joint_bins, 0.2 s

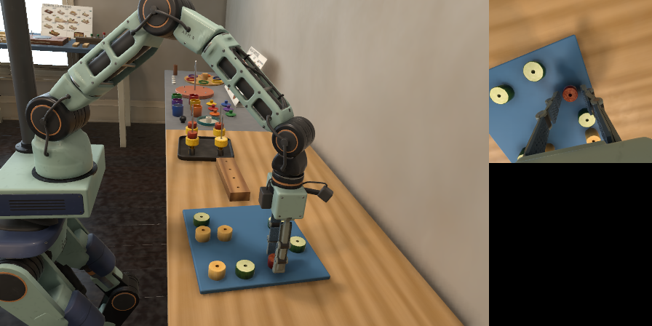R joints 18 42 -17 87 14 53 -39, 517 -275 41, 0 0 -100, -1 -100 0, 48. Torso joints 345. Base. Camera 278 -940 578, 20 89 -42, 98 -17 9

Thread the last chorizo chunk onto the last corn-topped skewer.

128 128 128 128 128 128 128 50 128 128 128 128
